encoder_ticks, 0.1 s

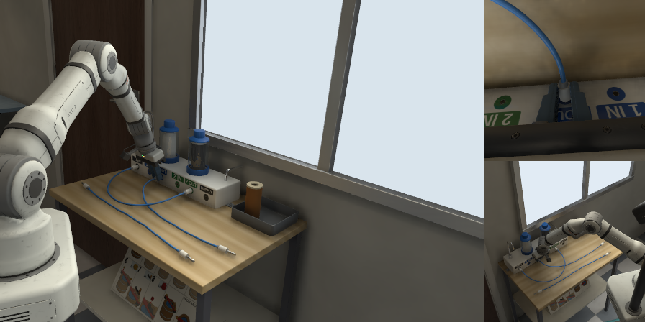R joints -56 55 80 -22 29 49, 493 561 41, 32 15 -94, -42 91 0, 14. Torso joints 518. Camera 133 -813 616, 43 84 -33, 90 -43 8
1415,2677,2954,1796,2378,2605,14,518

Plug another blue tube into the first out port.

1415,2675,2954,1797,2380,2604,31,518
